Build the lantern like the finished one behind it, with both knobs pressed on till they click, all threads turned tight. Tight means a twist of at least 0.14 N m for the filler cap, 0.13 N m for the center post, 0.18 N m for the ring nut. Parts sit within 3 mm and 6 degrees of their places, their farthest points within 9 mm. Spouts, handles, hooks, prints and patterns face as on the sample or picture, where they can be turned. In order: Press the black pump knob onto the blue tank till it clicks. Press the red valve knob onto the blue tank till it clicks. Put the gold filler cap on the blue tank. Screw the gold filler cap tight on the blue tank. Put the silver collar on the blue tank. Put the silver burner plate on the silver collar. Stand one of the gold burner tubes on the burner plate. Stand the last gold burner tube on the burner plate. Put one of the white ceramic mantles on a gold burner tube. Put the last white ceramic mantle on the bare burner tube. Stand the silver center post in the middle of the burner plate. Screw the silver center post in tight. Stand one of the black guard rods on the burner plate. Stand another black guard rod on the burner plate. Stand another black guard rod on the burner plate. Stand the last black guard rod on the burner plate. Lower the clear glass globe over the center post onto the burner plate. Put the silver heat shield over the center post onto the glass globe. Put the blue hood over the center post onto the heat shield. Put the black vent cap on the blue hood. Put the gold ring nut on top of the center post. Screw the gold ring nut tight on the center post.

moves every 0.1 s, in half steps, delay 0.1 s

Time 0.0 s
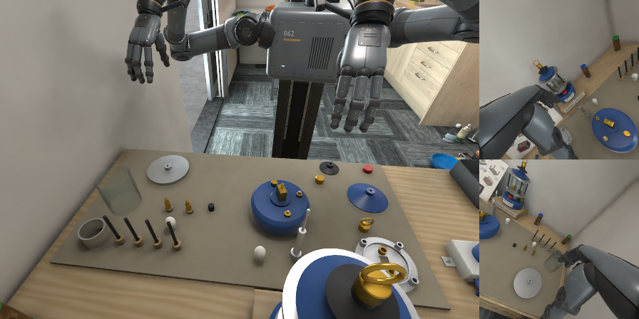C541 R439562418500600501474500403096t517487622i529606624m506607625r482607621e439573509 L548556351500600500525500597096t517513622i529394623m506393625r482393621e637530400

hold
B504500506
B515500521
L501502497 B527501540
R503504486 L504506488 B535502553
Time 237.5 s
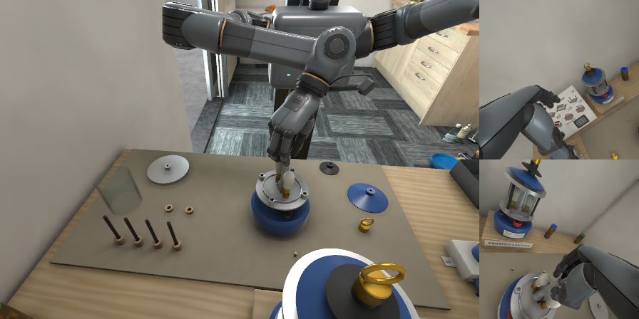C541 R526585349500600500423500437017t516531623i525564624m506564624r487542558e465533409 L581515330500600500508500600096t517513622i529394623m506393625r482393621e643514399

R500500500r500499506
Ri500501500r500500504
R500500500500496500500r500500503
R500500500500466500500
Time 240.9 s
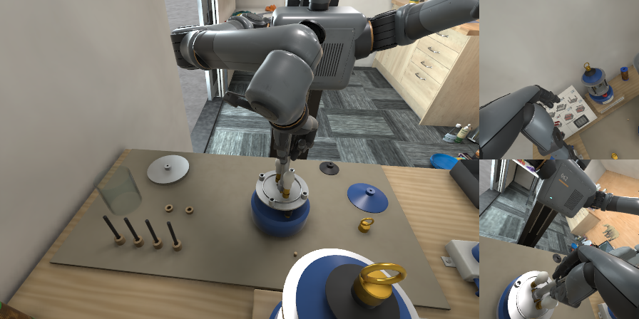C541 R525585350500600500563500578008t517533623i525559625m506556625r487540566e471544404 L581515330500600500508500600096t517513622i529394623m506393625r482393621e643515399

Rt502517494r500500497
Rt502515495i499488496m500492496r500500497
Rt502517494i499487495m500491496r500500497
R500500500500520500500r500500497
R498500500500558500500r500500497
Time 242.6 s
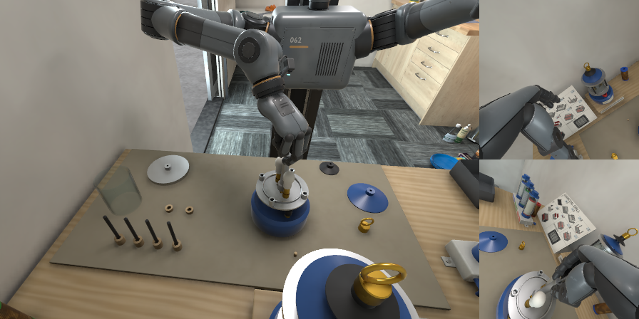C541 R525585350500600500547500412006t516534623i524558625m506554624r487542557e446533432 L581515329500600500508500600096t517513622i529394623m506393625r482393621e643514399

R507502503500600500500
R506502501500600500500e547496436
R506502501500600500500
R506502501500600500500
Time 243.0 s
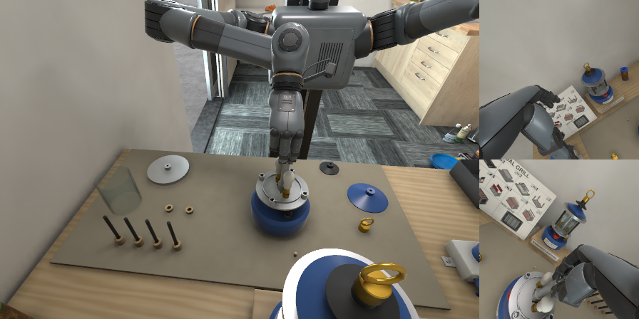C541 R525585350501600500477500403006t516534623i524558625m506554624r487542557e452532422 L581515330500600500508500600096t517513622i529394623m506393625r482393621e643514399

R506502499500594502500t503514495i499490497m500494497r500501499e572494437
R506500499500560502500t501505499i500496499m500497499
R506500499500524502500t500499500i500501500m500501500r500499500
Ri500501500m500501500r500499501
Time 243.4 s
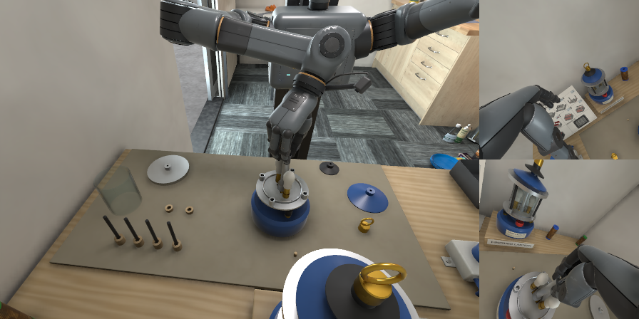C541 R525585350500600500424500435007t516534623i524558625m506555624r486543556e465531411 L581515330500600500508500600096t517513622i529394623m506393625r482393621e643515399

Rt500498500i500502500m500501500
Rt500498500i500502500m500502500
Rt500495500i501506500m500506500r500500501
Rt501496500i501505499m500509499r500499505
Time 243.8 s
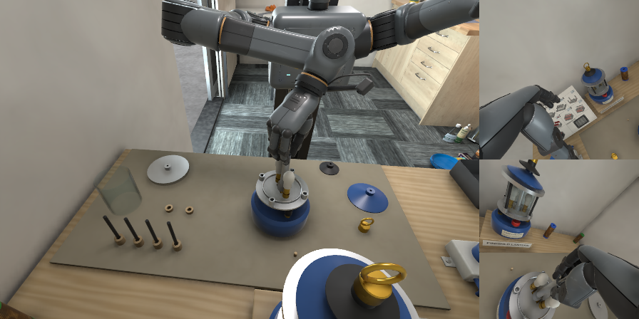C541 R525585350500600500422500437012t516531623i525561625m506558625r487542557e465531410 L581515330500600500508500600096t517513622i529394623m506393625r482393621e643515399

Rt501499500m500509499r500499505
Rm500505499r500499506
R500500502m500501500r500499505
R498500502m500498500
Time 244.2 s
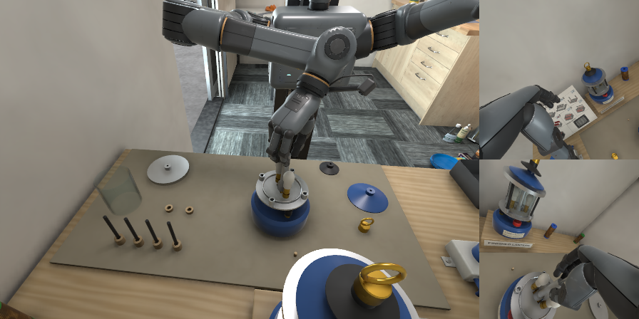C541 R526585349500600500422500437022t516528623i525565624m506567624r487541563e466531410 L581515329500600500508500600096t517513622i529394623m506393625r482393621e643515400

hold
Rr500500501
hold
R500500500500496500500
R500500500500464500500
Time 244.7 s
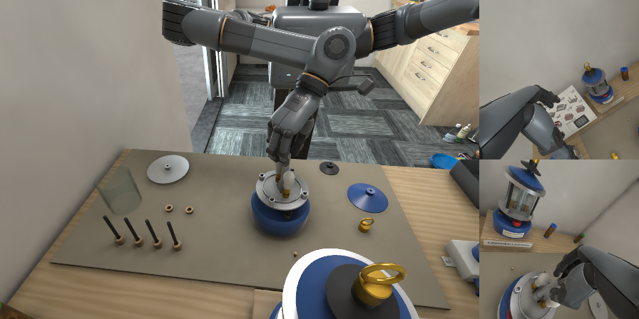C541 R526585350500600500422500437020t516529623i525566624m506565624r487540566e465531410 L581515330500600500508500600096t517513622i529394623m506393625r482393621e643515399

R500500502500426500500
R497500505500408500500e434502562
R495500505500404500500
R497498503500402498500
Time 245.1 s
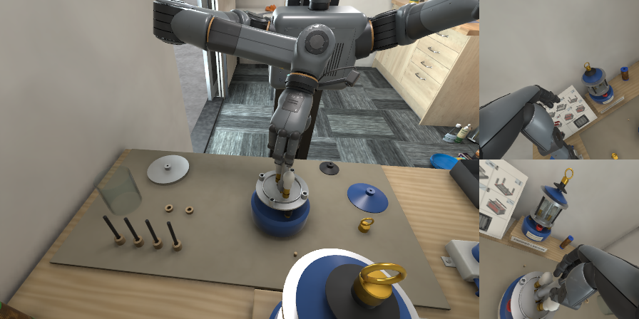C541 R526586350500600500457500409020t516529623i525566624m506565624r487540566e456532418 L581515329500600500508500600096t517513622i529394623m506393625r482393621e643515399

R500500500500402498500
R500500500500404500500e468496550
R498498500500404500500
R496496499500406498500
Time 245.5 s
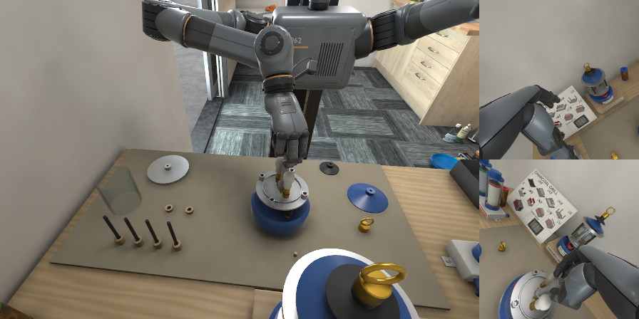C541 R525586350499600501528501404020t516529623i525566624m506565624r487540566e447533430 L581515330500600500508500600096t517513622i529394623m506393625r482393621e643515399

R496498499500410498500
R497498497500412498500
R500498498500410500500
R500498498500406500500
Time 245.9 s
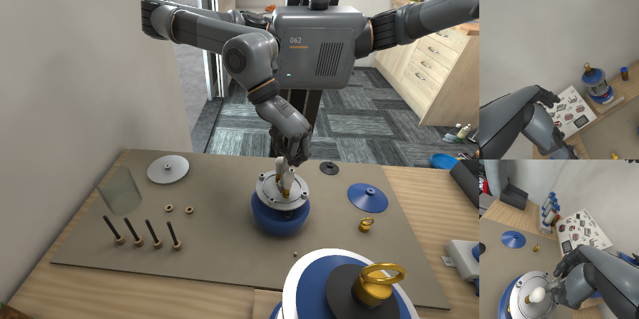C541 R525586350500600500582500443020t516529623i525566624m506565624r487540566e446534430 L581515330500600500508500600096t517513622i529394623m506393625r482393621e643515399

R500500498500404500500
R500500498500404500500e549522434
R500500498500402502500i500501500m500501500
R502498498500402502500
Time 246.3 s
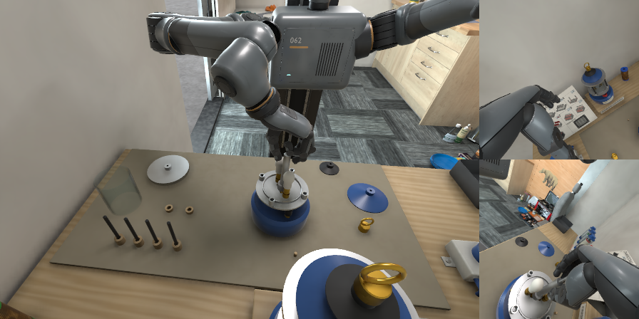C541 R524586350501600499599499510020t516529623i525566624m506565624r487540566e453539419 L581515329500600500508500600096t517513622i529394623m506393625r482393621e643515399

R500500500500404502500t501511497i500495499m500496499r500500499
R500500500500428502500t500502500i500498500m500498500r500500501e558502456
R500500500501468504500t501507498i500497499m500497499r500500499
Rt502520493i499492498m500492497r500501498
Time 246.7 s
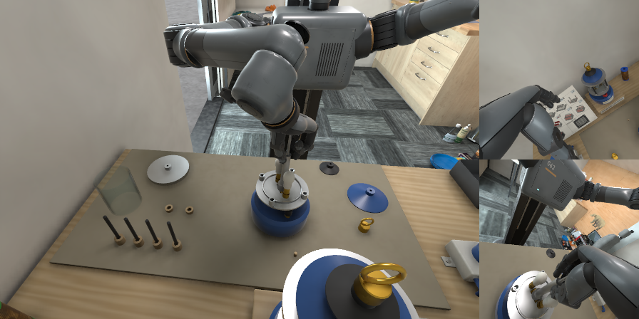C541 R525586349502600500573499569014t517533622i525563624m506563623r487540566e467543406 L581515329500600500508500600096t517513622i529394623m506393625r482393621e643515399

Rt505534483i499484494m500485493r500500497
Rt504527488i499489496m500490495r500500497
Rt506532483i499484494m500489495r500500497
Ri499484493r500500497
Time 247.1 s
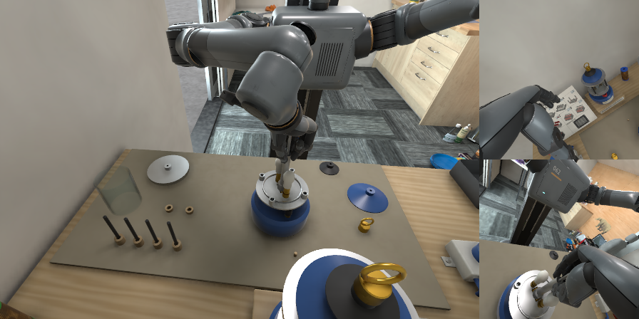C541 R524586349501600500571499571006t516537621i525561623m506558621r487540564e468542405 L581515329500600500508500600096t517513622i529394623m506393625r482393621e643515399

R501498504t506534482i498481493m500486494r500500497
Rr500500497
hold
R501502504t507535481r500501497
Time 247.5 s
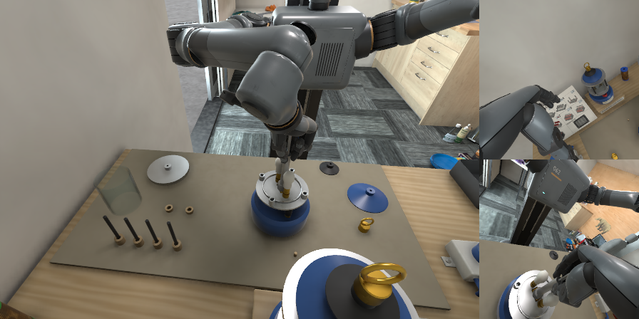C541 R524586349501600500571499571005t516537622i525561624m506558622r487540560e468542405 L581515329500600500508500600096t517513622i529394623m506393625r482393621e643515399

R501504504
R501506504500524502500
R501506504500560502500r500501499
R501506506500586500500
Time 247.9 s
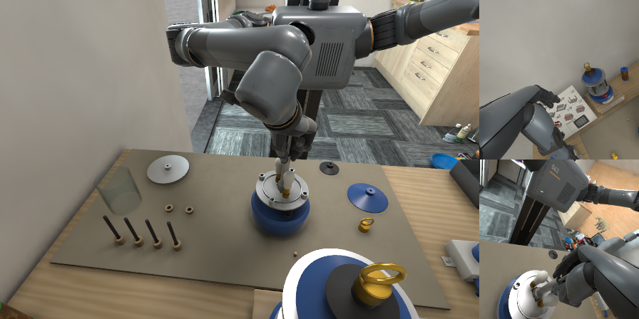C541 R524586349501600500575499566005t516537622i525560624m506557622r487541557e467542406 L581515329500600500508500600096t517513622i529394623m506393625r482393621e643515399

R501506506500594500500e431486565
R503506505500594500500
R505506505500596500500
R505506505500596500500e459466565
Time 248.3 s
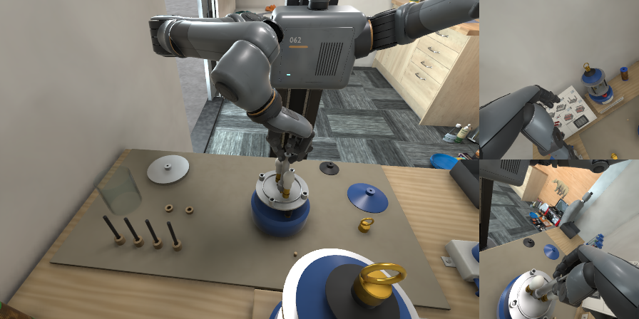C541 R524586349500600500600500506005t516538622i525561624m506557622r487542557e453539419 L580515330500600500508500600096t517513622i529394623m506393625r482393621e643514399

R505506503502594500500
R505508503502592500500
R505508503500592500500t508535481i498481492m500488494r500501500
R507506503500590498500
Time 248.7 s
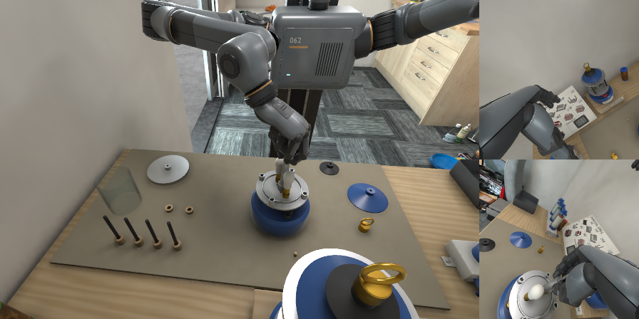C541 R524586350499600500580500440005t516538622i525561624m506557622r487542557e446533431 L581515330500600500508500600096t517513622i529394623m506393625r482393621e643515399

R506508501500592498500
R508508500500594500500
R508508498500594500500e527496457
R507508496500594498500e539492446
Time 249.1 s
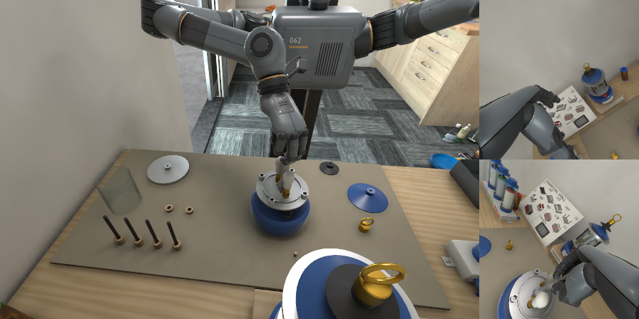C541 R525586350500600500524500403005t516538622i525561624m506556622r486543557e447532430 L581515330500600500508500600096t517513622i529394623m506393625r482393621e643515399

R507506496500594498500
R505506495500594500500
R505506495500594500500
R503506495500582500500e559496446
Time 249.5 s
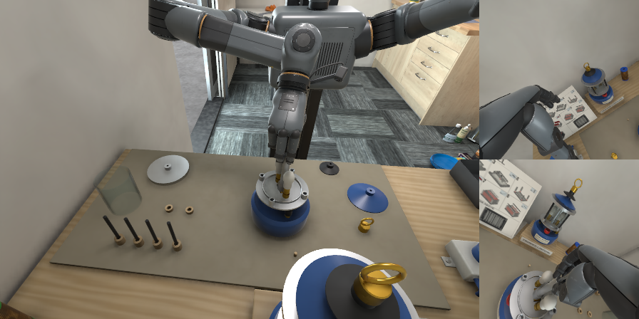C541 R525586350500600500457500410005t515538622i525560624m506558622r486543557e456531418 L581515330500600500508500600096t517513622i529394623m506393625r482393621e643514399

R501506496500556500500t512534481m500485492
R502506498500530500500
R500506498
hold
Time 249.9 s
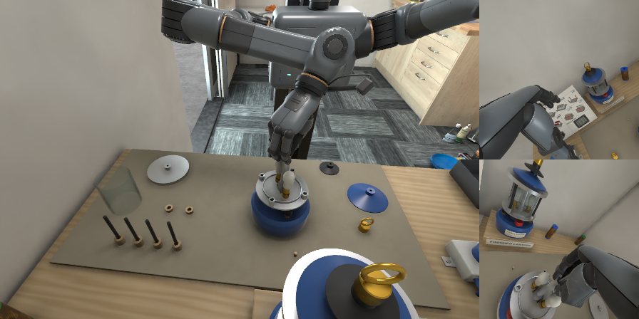C541 R526586350499600500423499436004t510538621i525558623m506559623r486543557e465530410 L581515330500600500508500600096t517513622i529394623m506393625r482393621e643514400

Rt516534481
hold
hold
Rt509519493i499491497m500492496
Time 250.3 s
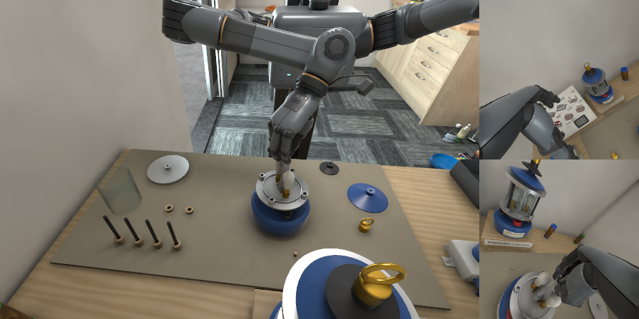C541 R526586350499600500423499436004t511538621i525558623m506559623r486543557e466530410 L581515330500600500508500600096t517513622i529394623m506393625r482393621e643514399

R500506498t499500500i500499500m500499500
Rt500499500i500501500m500501500
Rt500499500i500502500m500502500
Rt501499500i500502500m500503500
Rt501498500i500503500m500503500
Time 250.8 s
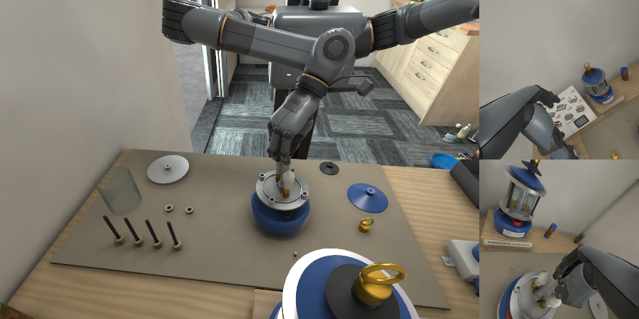C541 R526586350500600500423500436009t510535622i525560624m506560623r486543557e465530410 L581515330500600500508500600096t517513622i529394623m506393625r482393621e643514399

Rt501498499i500503500m500503500
Rt501498499m500501500
Ri500499500m500499500
Rt501498501r500499502
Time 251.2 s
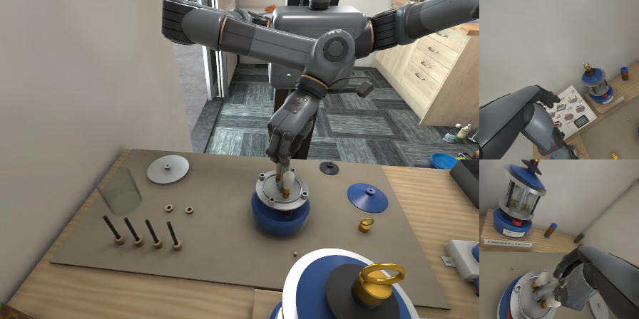C541 R526587350500600500423500437014t511533621i525563624m506563623r486543557e465531410 L581515329500600500508500600096t517513622i529394623m506393625r482393621e643514399

Rt503497502i500500501m500501501r500499505
Rt504496502i500502500r500499505
Rt504497502i500503501m500503502r500499505
R500498500500480500500t504499501r500498506
R500498500500446500500m500501501
